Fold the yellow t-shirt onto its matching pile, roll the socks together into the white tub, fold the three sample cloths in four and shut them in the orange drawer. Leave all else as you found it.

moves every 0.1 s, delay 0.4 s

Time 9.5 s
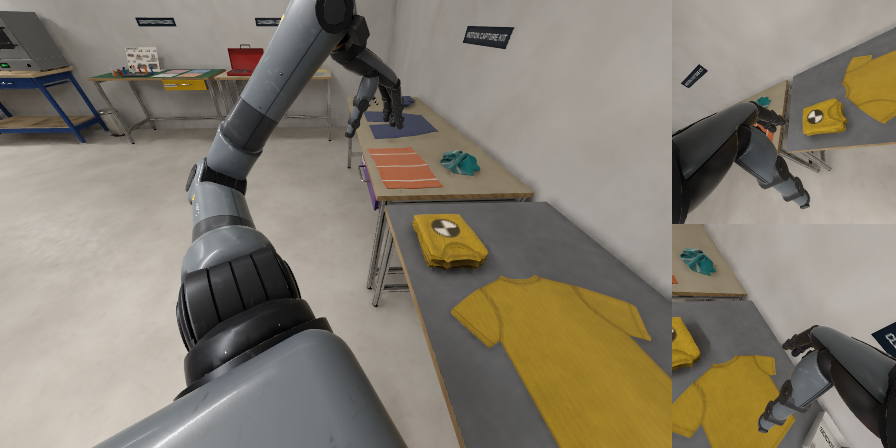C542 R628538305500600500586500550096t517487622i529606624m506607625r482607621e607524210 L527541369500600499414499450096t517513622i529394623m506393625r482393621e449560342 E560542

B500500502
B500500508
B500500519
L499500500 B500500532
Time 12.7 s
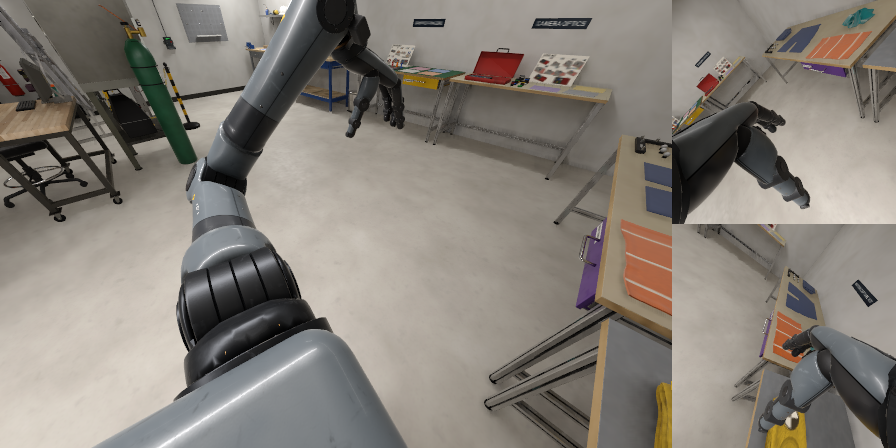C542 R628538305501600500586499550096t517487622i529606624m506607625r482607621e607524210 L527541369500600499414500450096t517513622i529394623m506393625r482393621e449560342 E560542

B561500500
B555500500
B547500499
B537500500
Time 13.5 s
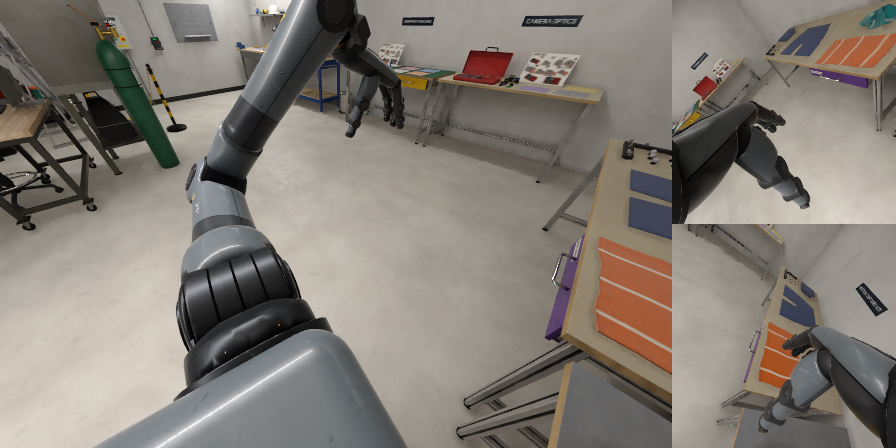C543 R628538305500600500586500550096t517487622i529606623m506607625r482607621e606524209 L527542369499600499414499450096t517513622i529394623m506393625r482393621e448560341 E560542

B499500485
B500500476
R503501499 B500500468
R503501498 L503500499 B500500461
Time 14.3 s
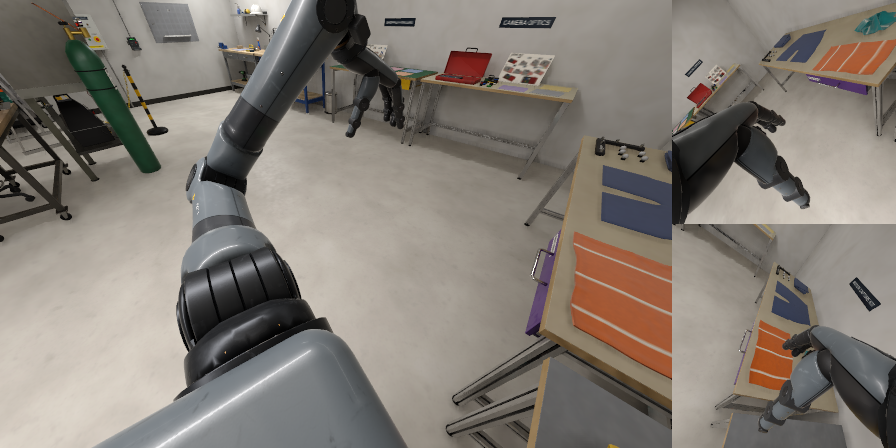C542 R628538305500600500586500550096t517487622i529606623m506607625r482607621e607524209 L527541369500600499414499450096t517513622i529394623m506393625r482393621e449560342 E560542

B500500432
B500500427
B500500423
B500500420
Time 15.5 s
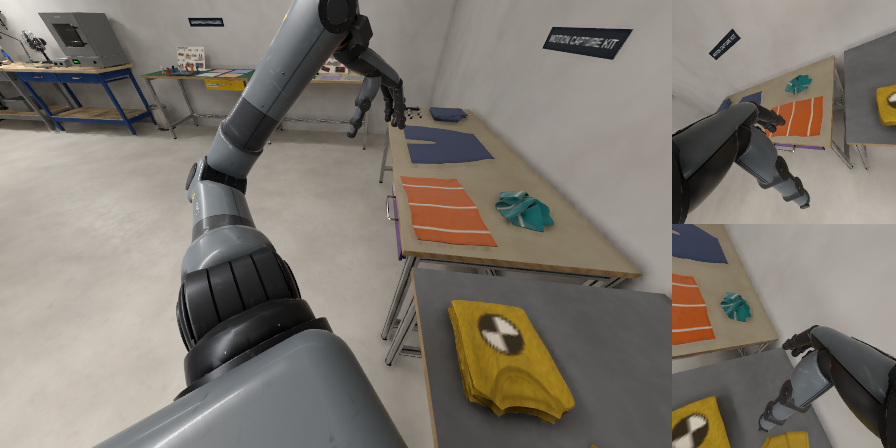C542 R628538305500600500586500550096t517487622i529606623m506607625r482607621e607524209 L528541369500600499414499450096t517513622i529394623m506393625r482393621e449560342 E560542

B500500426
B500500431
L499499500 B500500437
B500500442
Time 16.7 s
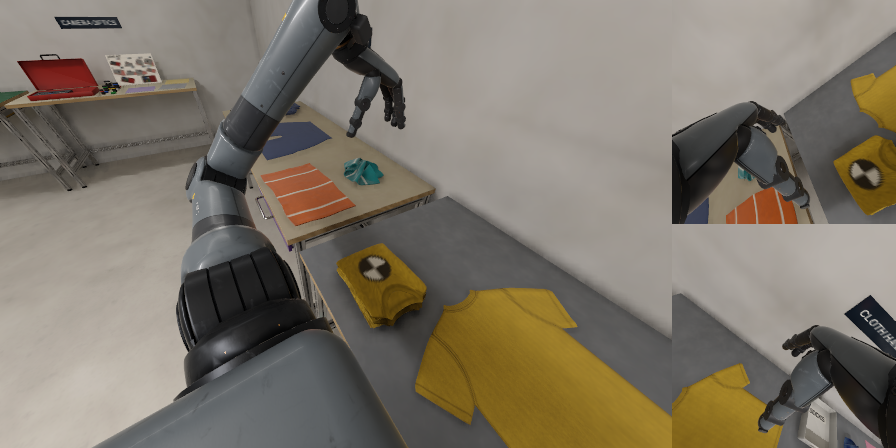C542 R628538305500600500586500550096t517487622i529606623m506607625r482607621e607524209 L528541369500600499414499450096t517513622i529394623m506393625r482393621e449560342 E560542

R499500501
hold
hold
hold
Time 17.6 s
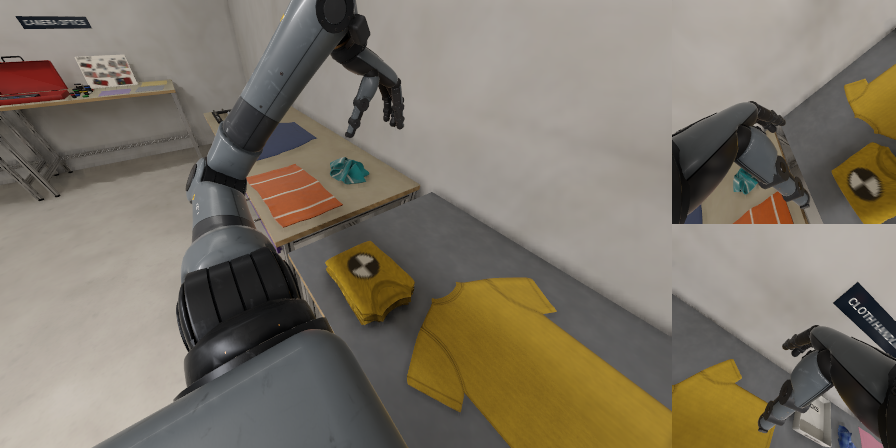C542 R628538305500600500586500550096t517487622i529606623m506607625r482607621e607524210 L527541369500600499414499450096t517513622i529394623m506393625r482393621e449560342 E560542

E361523
E361523
E374521
E399517
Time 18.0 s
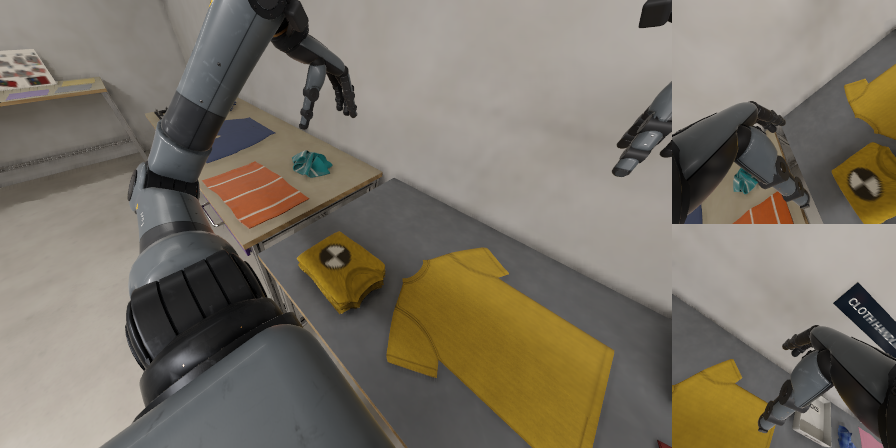C545 R607537331500600500573500569096t517487622i529606623m506607625r482607621e608523233 L495540370500600499427499431096t517513622i529394623m506393625r482393621e424559326 E547544

E434511
hold
hold
hold
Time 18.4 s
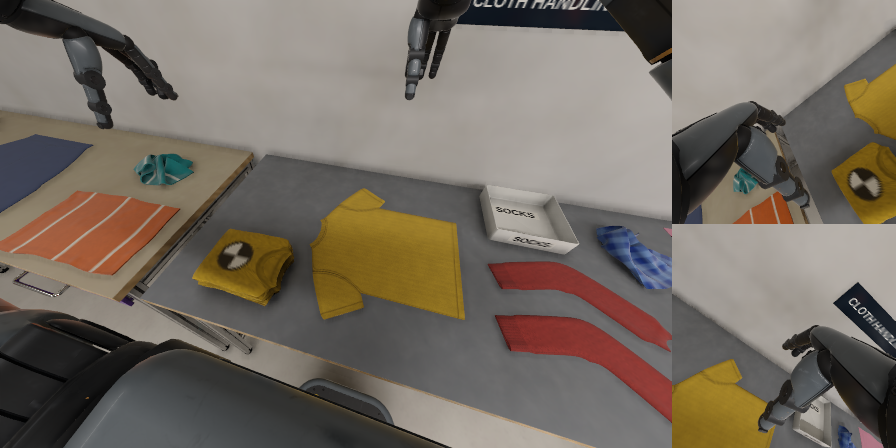C550 R533535371500600500523500597096t517487622i529606623m506607625r482607621e588521289 L418538340500600499478499403096t517513622i529394623m506393625r482393621e384557265 E513550

hold
hold
hold
hold
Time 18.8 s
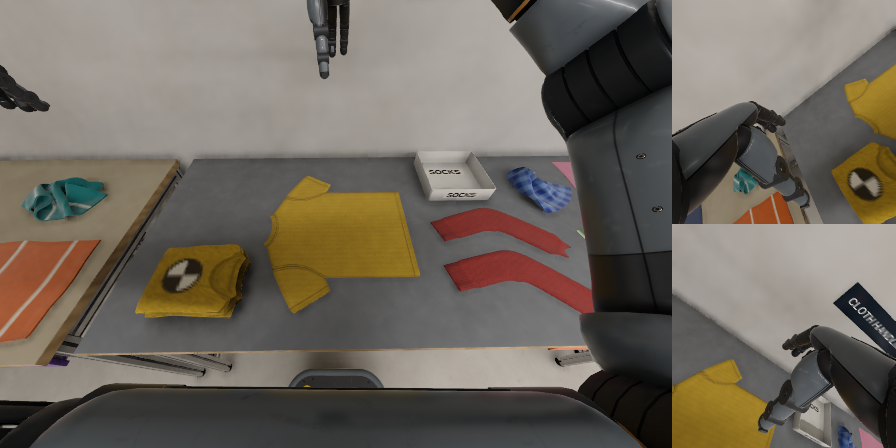C552 R501534373500600500500500600096t517487622i529606623m506607625r482607621e573520307 L395538318501600499500499400096t517513622i529394623m506393625r482393621e379556237 E500552

R499500500500500501500
R496501499499500503500
R492503498498500507500
R486504496498500511500e504504501
R481504495497501516500e506504500
R477503492494502521500e507507501
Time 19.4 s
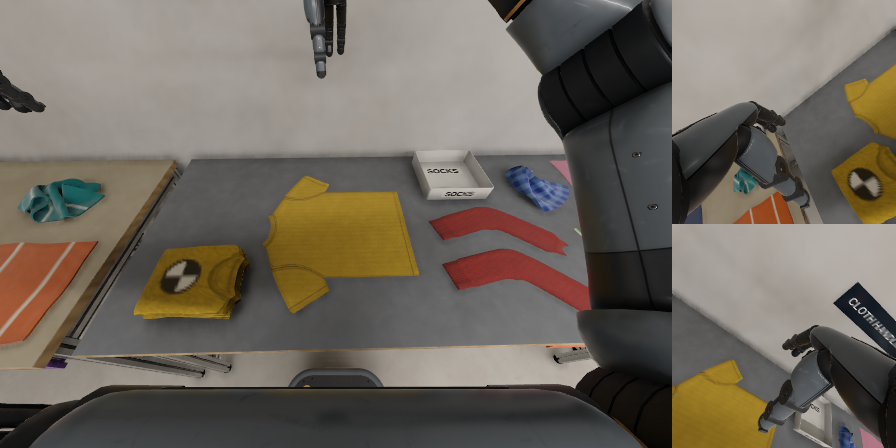C552 R500534373499600500500500600096t517487622i529606623m506607625r482607621e572521307 L395538318501600499500499400096t517513622i529394623m506393625r482393621e379556237 E500552

R473502490491503526500e508510502
R469498488489504530500e509512502
R468493486485506534500e511514501
R469487484480508538500e512514501
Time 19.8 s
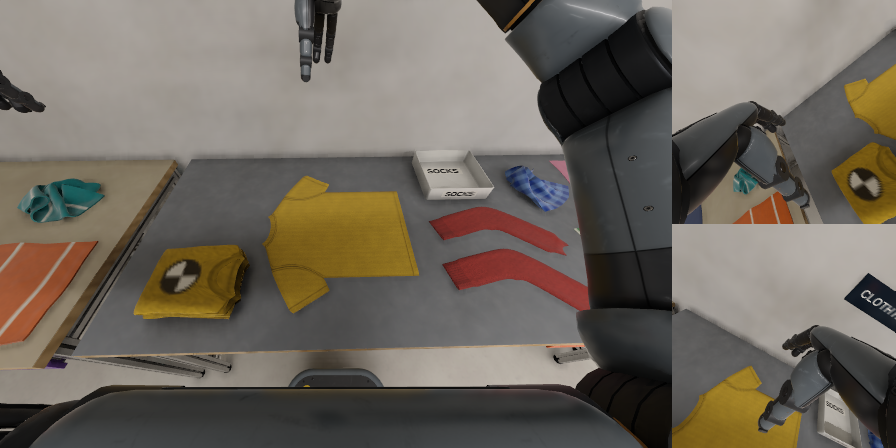C552 R492536371480598496500504600096t517487622i529606623m506607625r482607621e574522307 L395537318501600499500499400096t517513622i529394623m506393625r482393621e379556237 E500552

R472480485475510541500e514516500
R478472488470512544500e515518500
R486465493464514546500e516520499
R495461501458515547500e516520498
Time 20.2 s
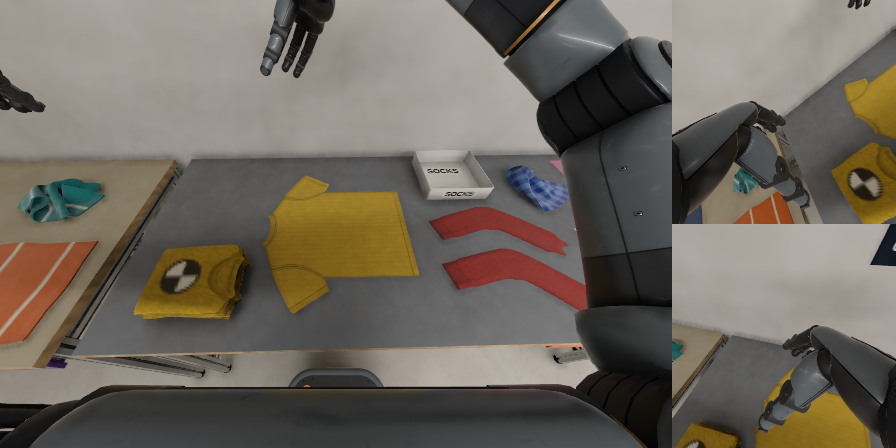C552 R477533365438576482501524597096t517487622i529606623m506607625r482607621e577527308 L395538318501600499500499400096t517513622i529394623m506393625r482393621e379556236 E500552

R506461511452516547500e517523497
R518464522447516548500e517522496
R530472534442516548500e516521495
R541484544439516548500e517522493
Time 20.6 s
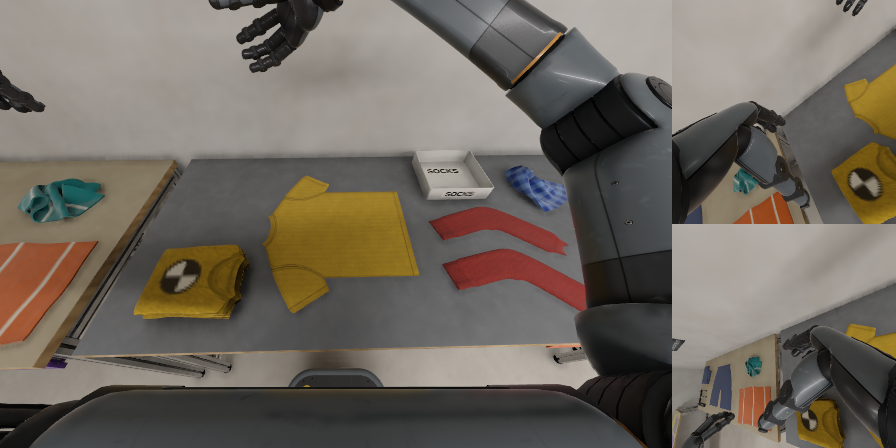C552 R467518360404511476488564576096t517487622i529606623m506607625r482607621e583534308 L395537318501600499500499400096t517513622i529394623m506393625r482393621e379556237 E500552

R549500551436516548500e516524493
R555520555435516548500e516523493
R558539554435516548500
R558558549435517547500
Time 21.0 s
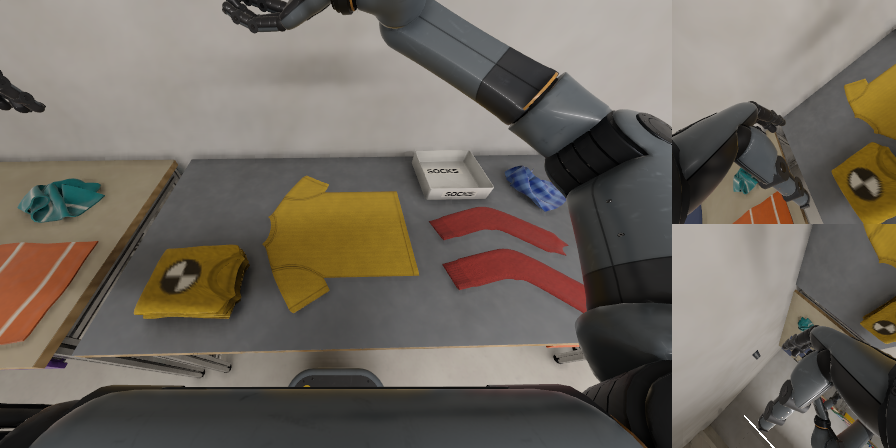C552 R477502373421442521445582518096t517487622i529606623m506607625r482607621e590542306 L395538318501600499500499400096t517513622i529394623m506393625r482393621e379556237 E500552

R556573540436518545500
R552585528438520543500e515518488
R546593515440522541500e513519488
R540597501442523538500e512517488
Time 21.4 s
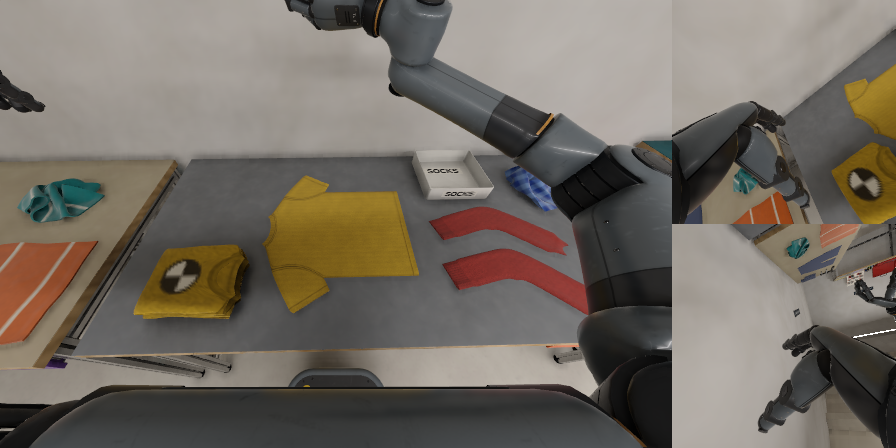C552 R502513399475462589404521481096t517487622i529606623m506607625r482607621e597551303 L395537318501600499500499400096t517513622i529394623m506393625r482393621e379556237 E500552

R535595489446526533500e512515487
R532588481452528527500e509512490
R531575479459529521500e507509492
R530560481467528514500
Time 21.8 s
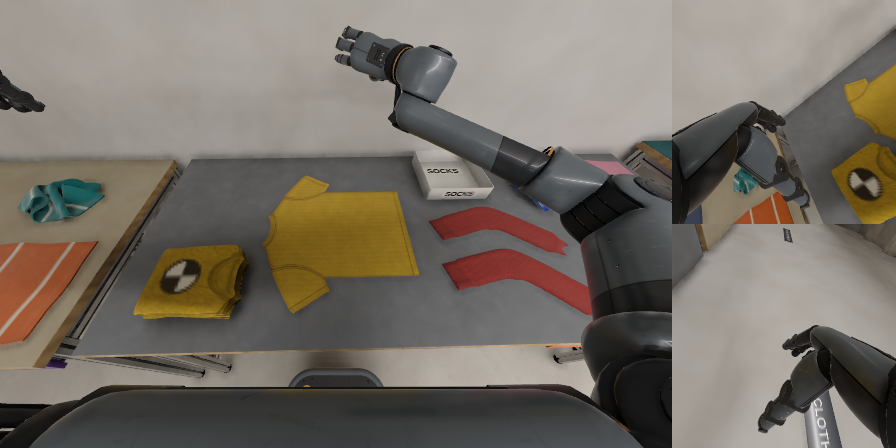C552 R524553409502545589412457523096t517487622i529606623m506607625r482607621e604559298 L395537318501600499500499400096t517513622i529394623m506393625r482393621e379556237 E500552

R527548483474526509500
R524540484479524506500
R521533484483521504500
R518527485486518503500
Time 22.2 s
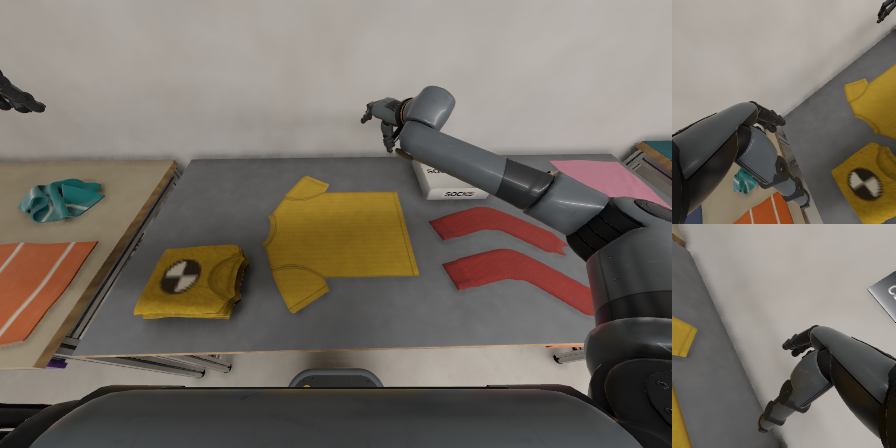C552 R539591400502592540451466580096t517487622i529606623m506607625r482607621e608565293 L395538318501600499500499400096t517513622i529394623m506393625r482393621e379556237 E500552

R514520488489514502500
R510514491492510501500
R505509494495506500500
R502504497498503500500
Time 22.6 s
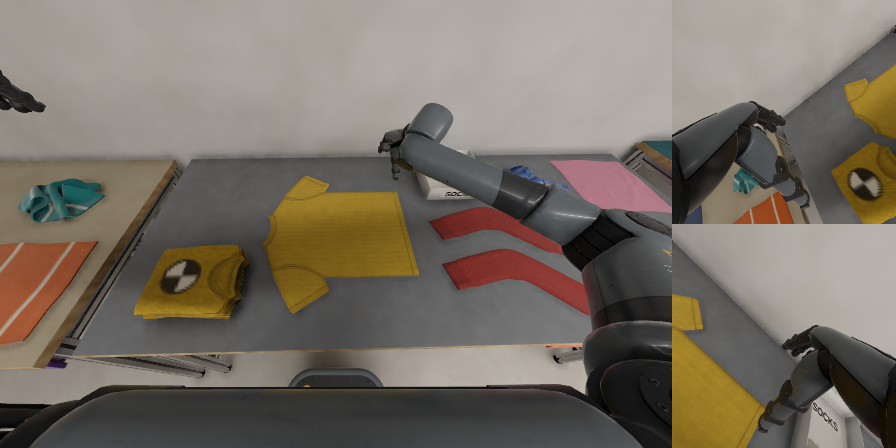C552 R549608392501599510485490598096t517487622i529606623m506607625r482607621e608569291 L395538318501600499500499400096t517513622i529394623m506393625r482393621e379556236 E500552

hold
hold
hold
hold
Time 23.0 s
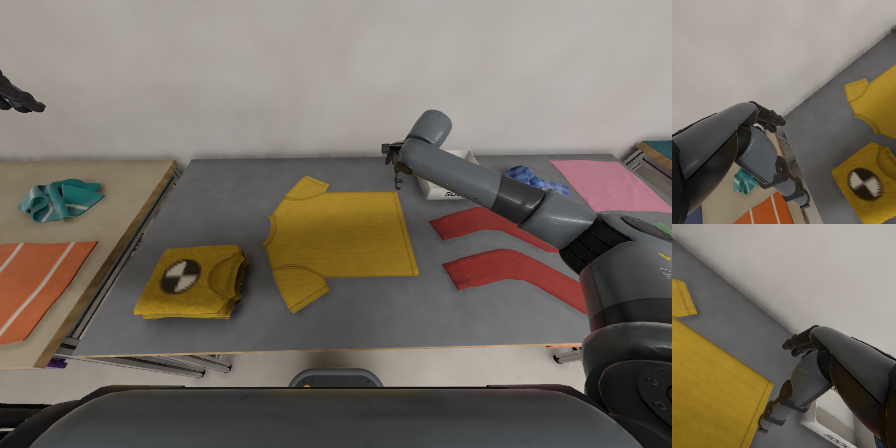C552 R552613388500600500498500600096t517487622i529606623m506607625r482607621e608571291 L395538318501600499500499400096t517513622i529394623m506393625r482393621e379556237 E500552

hold
Le500505504
Re501497500 Le501508510
Le502509513
R500500501t500505501i499495501m500494500r500494500 L502502503t500495501i499505501m500506500r501506500
Rt500511502i499489501m500489500r501489500 L507507508t500489502i499511501m500511500r501511500e499496496
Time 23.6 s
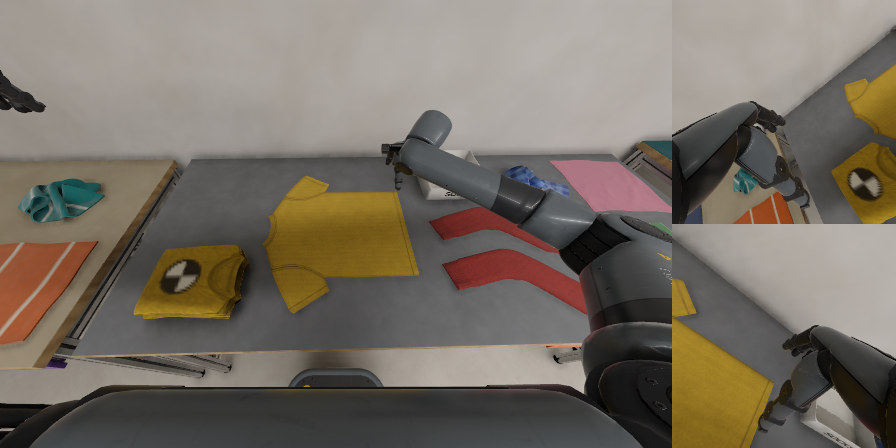C552 R552613388500600500499500600096t517487622i529606623m506607625r482607621e608571291 L395537318501600499500499400096t517513622i529394623m506393625r482393621e379556237 E500552

R500502500t500511501i499489501m500488500r501488500 L510509513t500489501i499511501m500512500r501512500e498492492
Rt500512500i499488500m500488500r501488500 L512510515t500488500i499512500m500512500r501512500
R501502500t500511500i499488500m500488500r501488500 L514511516t500489500i499512500m500512500r501512500
R500503501t500512500i499489500m500488500r501488500 L514512517t500488500i499511500m500512500r501512500
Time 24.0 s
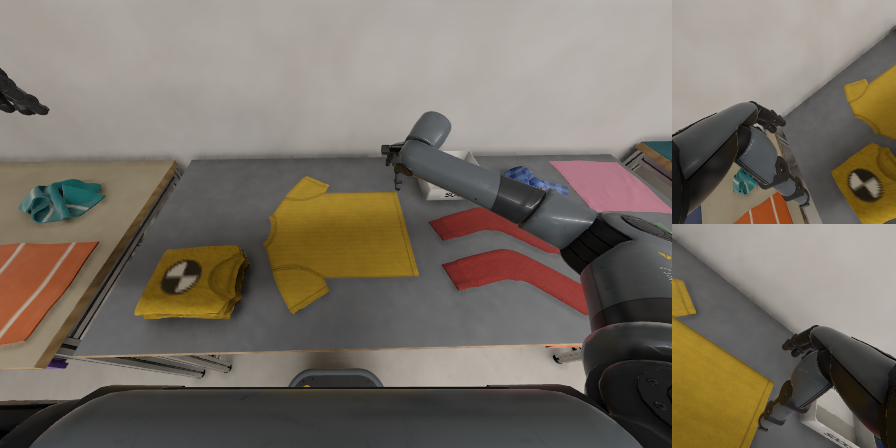C552 R552614388500600500499500600096t517490623i529602624m506604625r482603621e608570291 L396539319501600499500499400096t517510623i529398624m506397625r482397621e379560240 E500552

R500503501t500514500i499489500m500488500r501488500 L515513518t500486500i499511500m500512500r501512500
R500503500t500512500i499488500m500488500r501488500 L516514519t500498500i500500499m500501500r501506500
R500503500t500510500i499490500m500490500r501494500 L517515520t500490499i500505499m500502499r500505500
R500503500t500502500m500495500r500495500 L517515521501500500500t499500500i500503500m500503500r500502500e500492507
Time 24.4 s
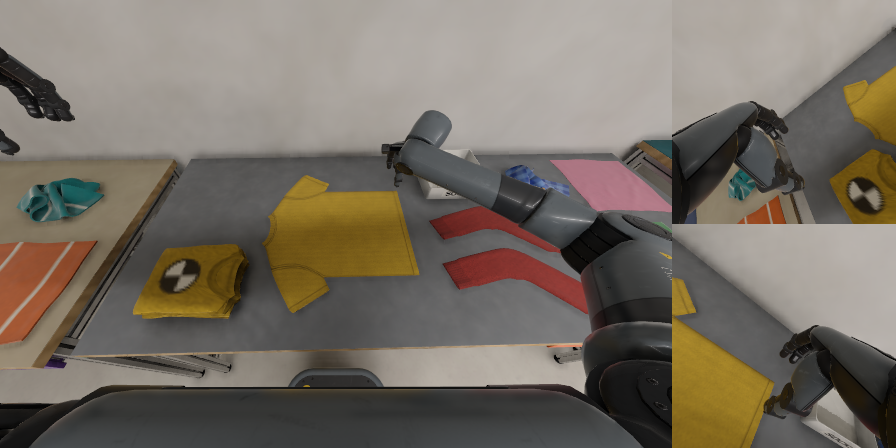C552 R552614388500600500499500600065t517505624i527586625m506588625r484587621e608570291 L401542325500600499500499400065t517495624i527414625m506413625r484413621e379555239 E500552

R500503500t500502500m500497500r500497500 L518516521t500497500i500505500m500505500r500503500e501490508
R501504500t500499500i500499500m500499500 L519517522t500498500i500503500m500504500e501485506
R501504500t500506499i500496499m500498499 L519518522t501491499i500504500e502480506
R501504501t500502500i500500499m500499500 L520518523t502478496i499511499m500505499
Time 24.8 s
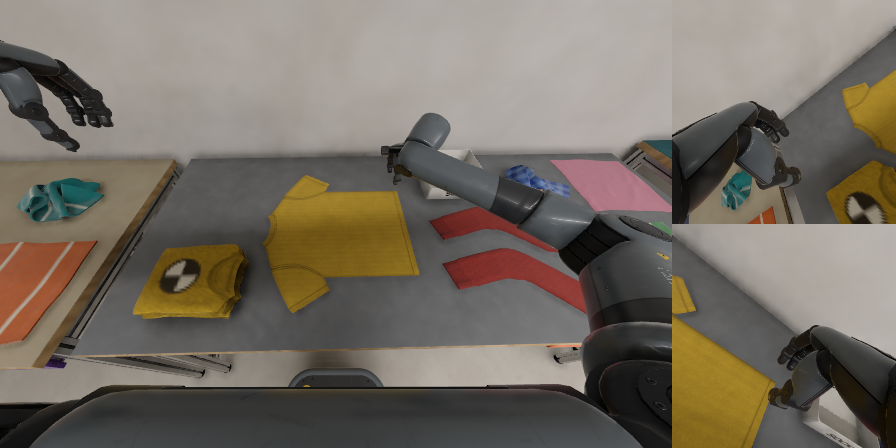C552 R552615389500600500499500600037t517519624i526573625m506574625r485575621e608571291 L408549334500600499500499400048t517484623i527421624m506419624r485422621e379551240 E500552

R500503501t500504500i500499500m500499500 L520517523t500498500i500501500m500501500
R500503501t499500500i500502500m500500501 L518516521501499500500t499507501i500497500e505476510
R500504500 L516515519m500499501e501507521
R500504500t500499500i500501500 L518517522e500528531
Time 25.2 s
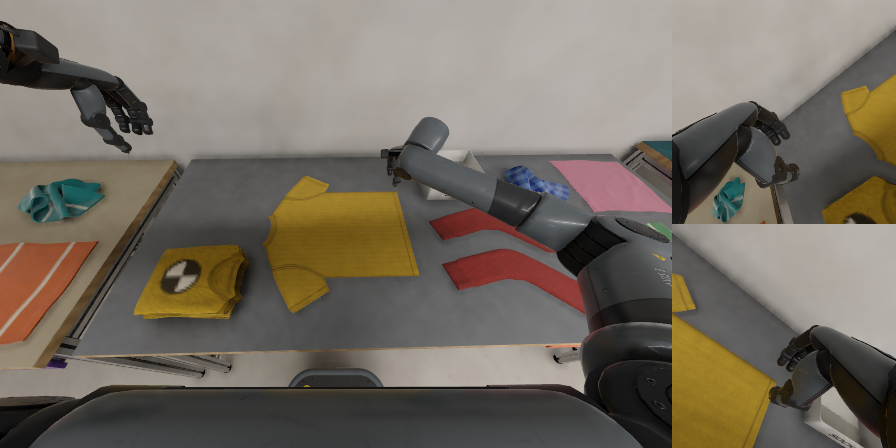C552 R553617389500600500499500600032t517522623i526569624m506571624r485572621e608571291 L416557343500600499500499400037t517478623i526426624m506424624r485424621e379545243 E500552

R499504501 L520521524501500499500e503530533
R500504501 L522521524e507529534
R501503501 L523521523e509525532
R501503500 L524521523
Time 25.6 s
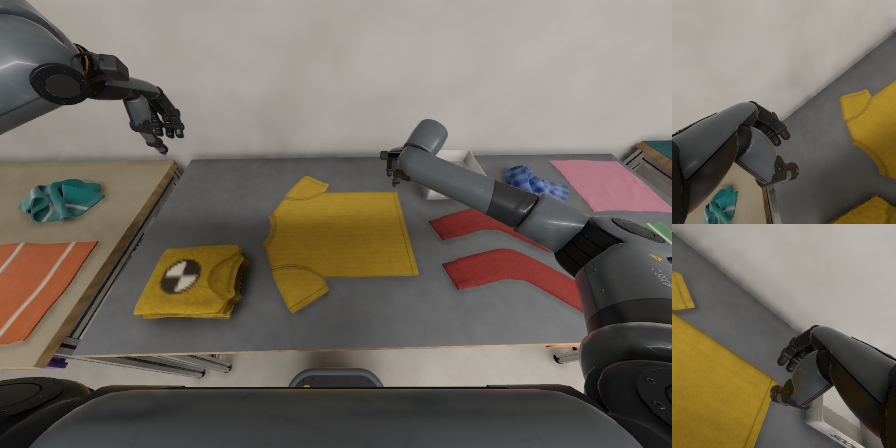C552 R552619389500600500499500600032t516523623i526571624m506571625r485572621e607572291 L423564352500600499501499400038t517480623i526426624m506425625r485424621e381537249 E500552

R500503500 L525521523
R500504501 L525522524
R499504501 L524523524
R500504501 L525523524
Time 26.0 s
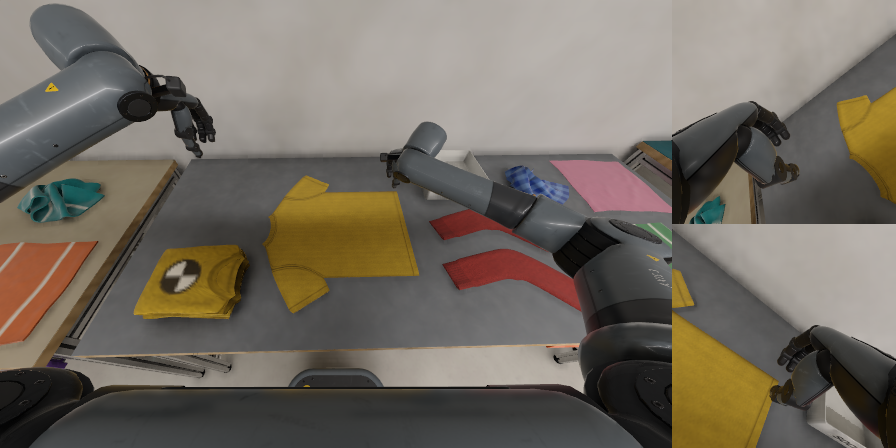C552 R553620390500600500499500600033t517522623i526571624m506571625r485572621e607573291 L433574362500600499501499400039t517481623i526425624m506425625r485424621e384550264 E500552

R500503500 L527523524
R500503500 L528523524
R500503501 L528523525
R500503501 L528523524
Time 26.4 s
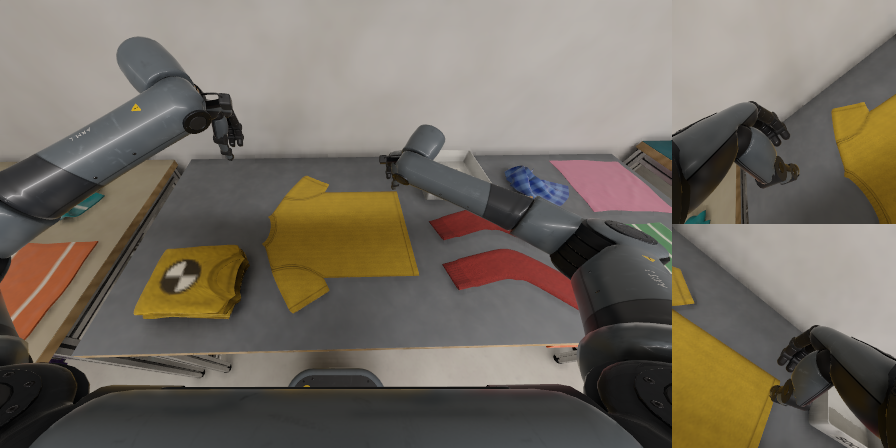C552 R552622390500600500499500600033t517522623i526571624m506571625r485572621e607574291 L444584373500600499501499400039t517481623i526425624m506425625r485424621e390558276 E500552

R500503501 L527523523
R500503500 L526523522
R500503500 L525523521
R500503501 L523522520
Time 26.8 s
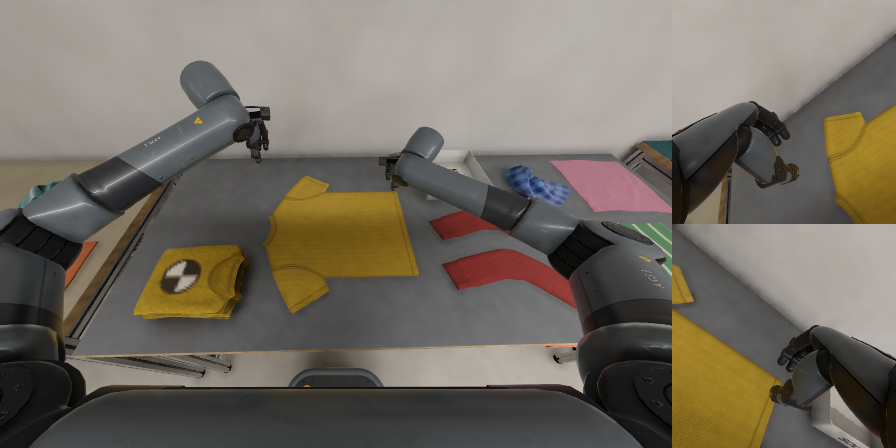C552 R553624390500600500499500600033t517522623i526571624m506571625r485572621e606574291 L456594383500600499501499400039t517481623i526425624m506425625r485424621e400565288 E500552

R500504501 L521521519
R500504500 L519521517
R500504500 L517521515
R500503500 L514520513
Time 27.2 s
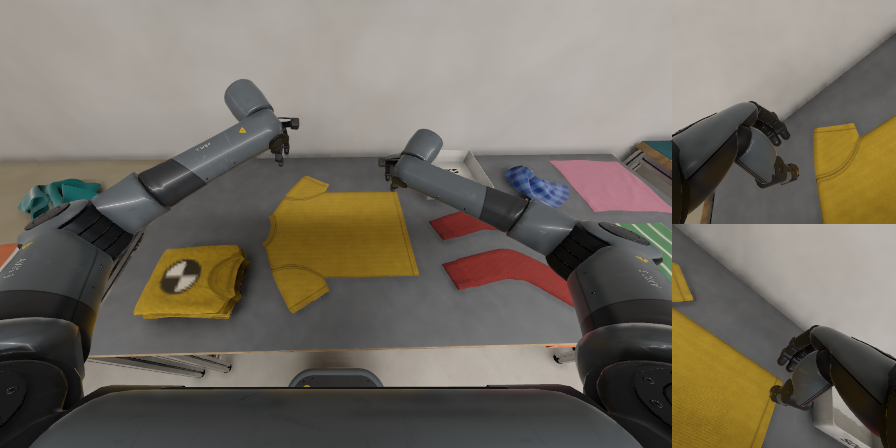C552 R553625390500600500499500600033t517522623i526571624m506571625r485572621e606575291 L468604393500600499501499400039t517481623i526425624m506425625r485424621e412569296 E500552

R500503500 L512519511
R500504500 L510518509
R500504500 L508517508
R500504500 L505516506
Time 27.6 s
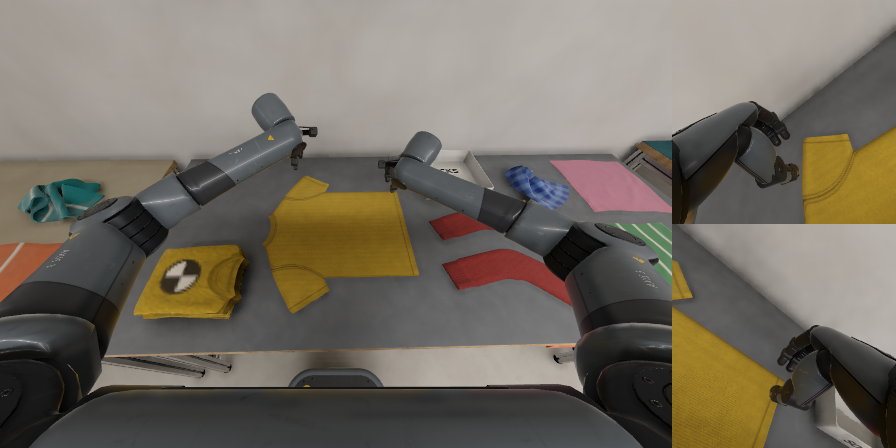C552 R553627391500600500499500600033t517522623i526571624m506571625r485572621e605575291 L476613400500600500501500400039t517481623i526425624m506425625r485424621e422572301 E500552

R500504501 L504515505
R500505500 L504515504
R500505500 L503513504
R500505500 L503512503
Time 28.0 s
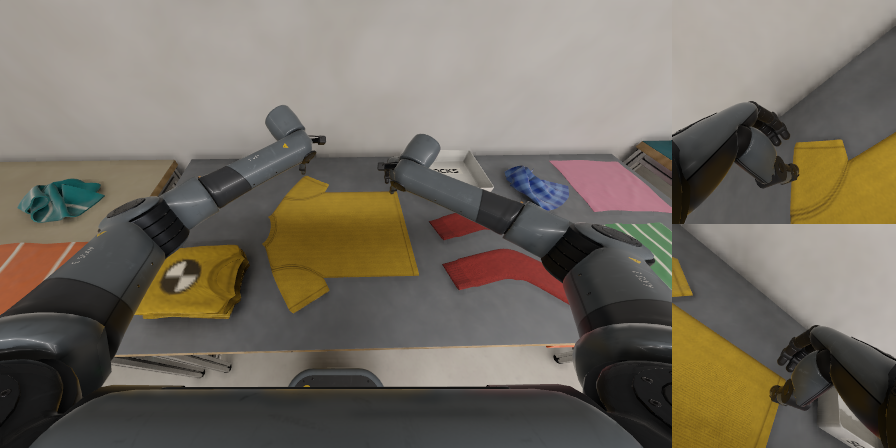C552 R553628391500600500499500600033t517522623i526571624m506571625r485572621e605576291 L480621404500600500501500400039t517481623i526425624m506425625r485424621e429574303 E500552

R500504500 L502511503e505500501
R500504500 L502511502
R500504500 L501510501
R500504500 L501510500
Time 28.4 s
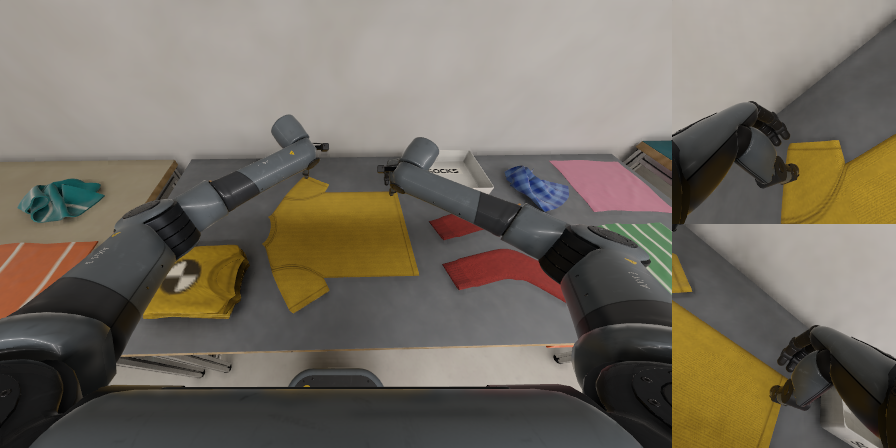C552 R553631391500600500499500600033t517522623i526571624m506571625r485572621e604577291 L481627405500600500501500400039t517481623i526425624m506425625r485424621e433576304 E500552

R500504500 L500507501
L500504501
hold
hold
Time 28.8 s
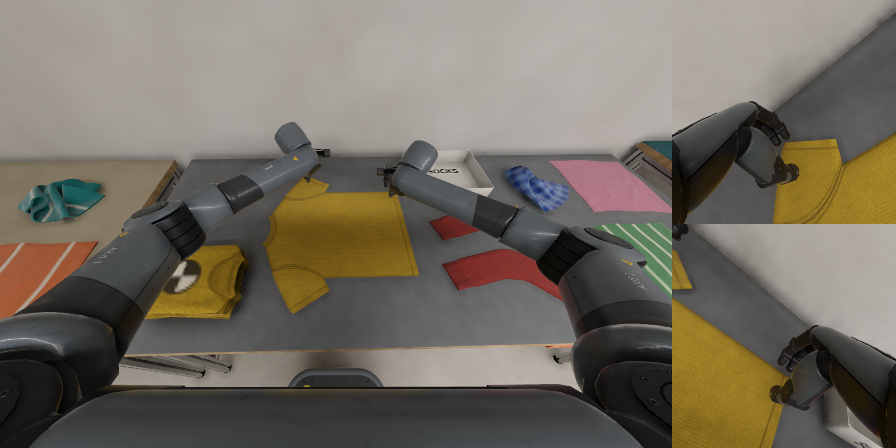C552 R553633391500600500499500600033t517522623i526571624m506571625r485572621e604578291 L482632406500600500501500400039t517481623i526425624m506425625r485424621e436577304 E500552

hold
hold
hold
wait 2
R500501500 L500501499
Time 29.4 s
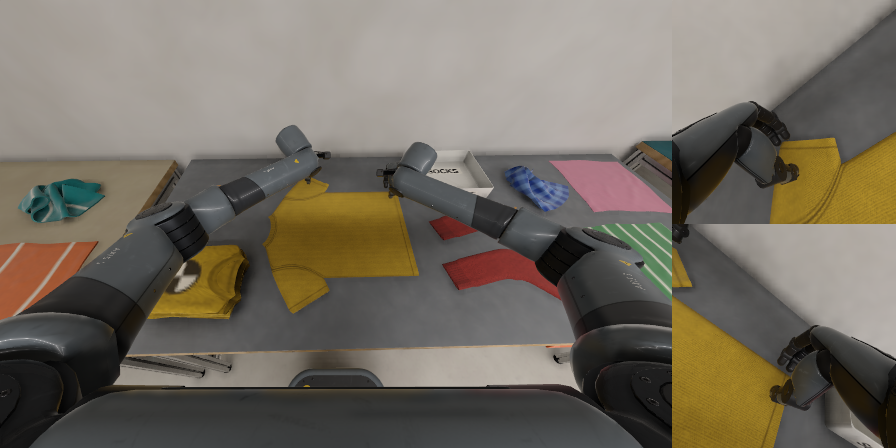C552 R553633391500600500499500600033t517522623i526571624m506571625r485572621e604578291 L482633406500600500501500400039t517481623i526425624m506425625r485424621e436578304 E500552

R500503500 L500503499
R500505499 L500505499499499500500
R500506499 L500506499
R500506499 L500506498
R500506499 L499506498
R500505499 L499505499
R500505500 L500505500
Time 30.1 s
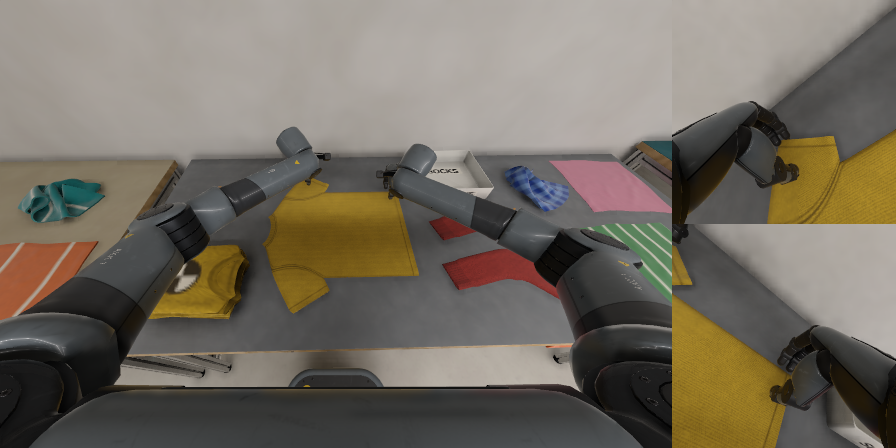C552 R553635391500600500499500600033t517522623i526571624m506571625r485572621e604579291 L482635406500600499501499400039t517481623i526425624m506425625r485424621e437578304 E500552

R500505500 L500505500
R500504500 L500505499
R500504500 L500504499
R500504500 L500504500
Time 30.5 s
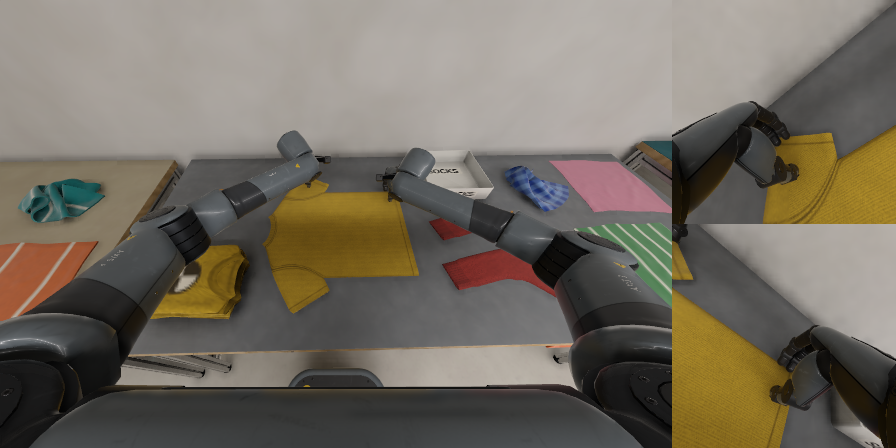C552 R553637391500600500499500600033t517522623i526571624m506571625r485572621e603580290 L482637406500600499502499400039t517481623i526425624m506425625r485424621e437579303 E500552

R500503499 L500504500
R500504499500500499500 L500504500
R500500500500500500500m500501499 L500499500
hold
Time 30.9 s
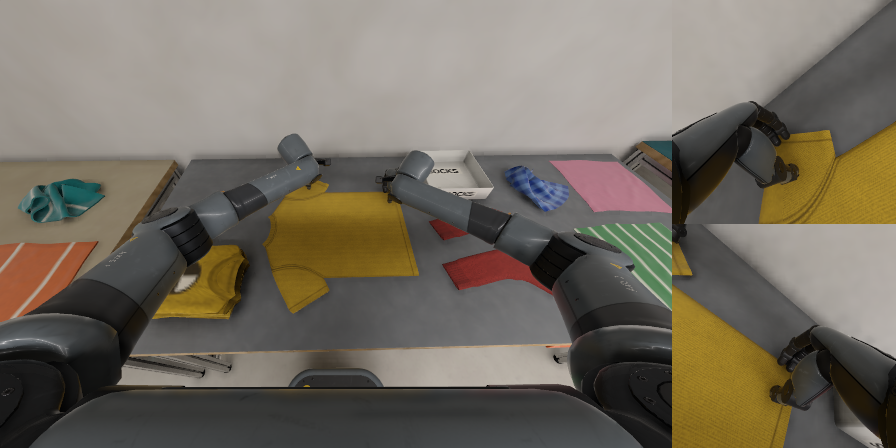C552 R553639391500600500499500600033t517522623i526571624m506571625r485572621e603581290 L482639406500600499502499400039t517481623i526425624m506425625r485424621e438580303 E500552

L500498501
hold
hold
hold
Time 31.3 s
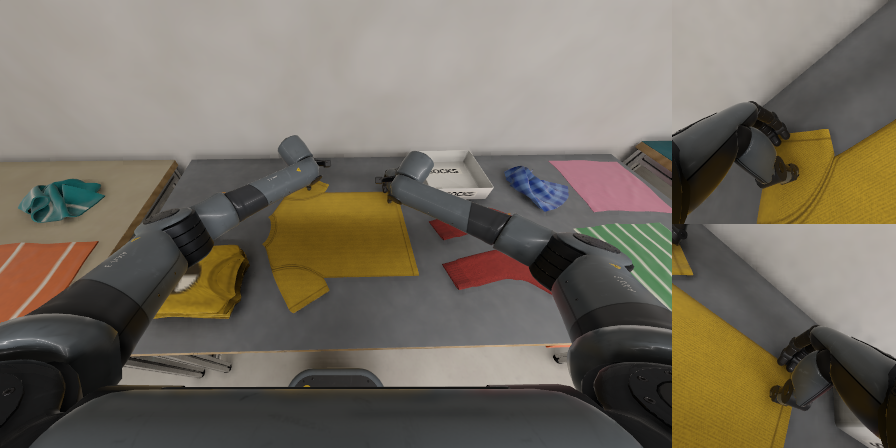C552 R553639391500600500499500600033t517522623i526571624m506571624r485572621e603581290 L482640405500600499502499400039t517481623i526425624m506425625r485424621e438580303 E500552

R501501500 L501501500
R501502499 L501502500
Rm500500501 L500503500
R500503500500500499500 L500503500
R500504500 L500504500
Rt499499501 L500504500
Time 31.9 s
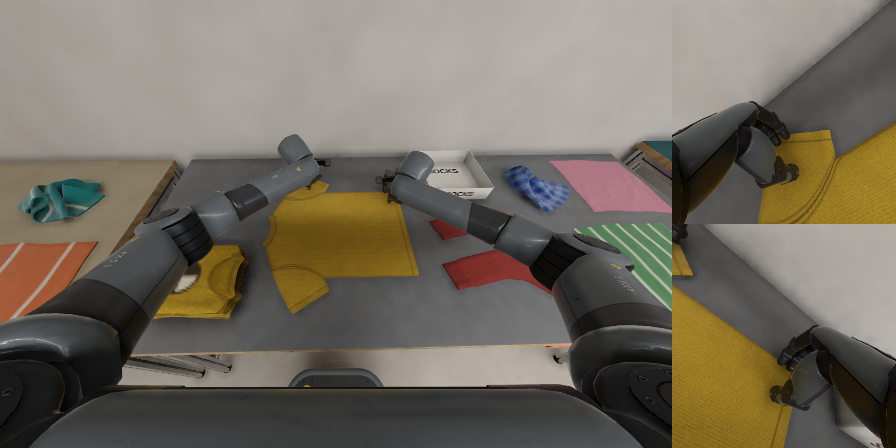C552 R553639391500600500499500600033t517522623i526571624m506572624r485572621e603581290 L482640406500600499502499400039t517481623i526425624m506425625r485424621e438580303 E500552

L500504500
L500504501
L500504501
L500505500i500500501
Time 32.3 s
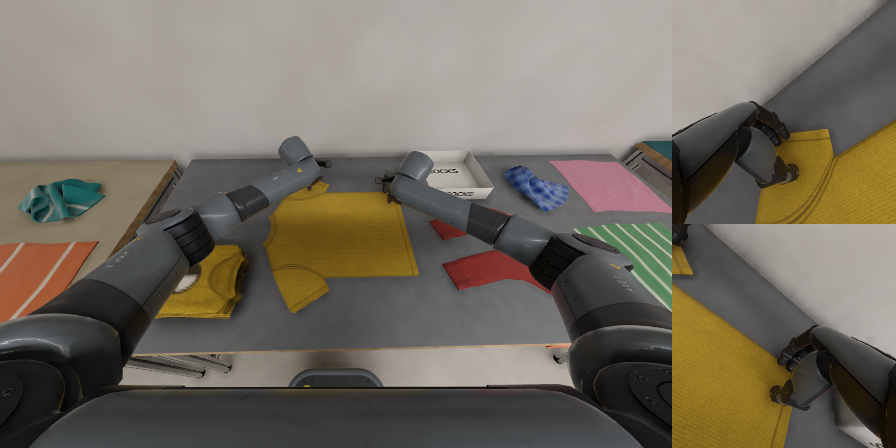C552 R553639391501600500499500600033t517522623i526571624m506572625r485572621e603581291 L482641406500600500502500400039t517481623i526425624m506425625r485424621e439581303 E500552

R501505500
Rt500498500
Li500499500
Lt501500500
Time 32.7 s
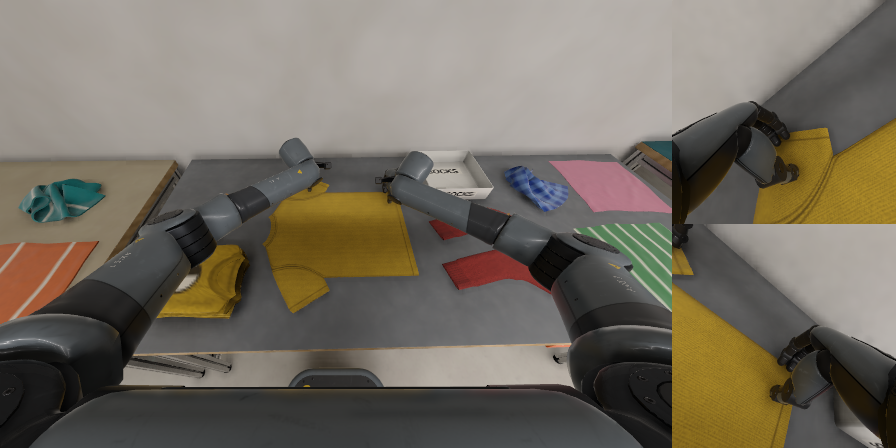C552 R553639391500600500499500600032t517523624i526571624m506572625r485572621e602581291 L482642406500600500501500400039t516481623i526425624m506425625r485424621e439581303 E500552

hold
Rt500497500
Lm500499500
Rt500504500i500496500m500494500r500495500 Lt500495500i500504500m500505500r500505500
R501505499 L500505499i500505500
R501505498i500496500m500494500r500495500 L500505498m500505500r500505500
R501505498t500505500i500496500m500494500r500495500 L499505497t500496500i500505500m500505500r500505500
R501505499i500496500m500495500r500495500 Li500505500m500505500r500505500
R501505499t500504500i500496500m500494500r500495500 L499505498t500497500i500505500m500505500r500505500
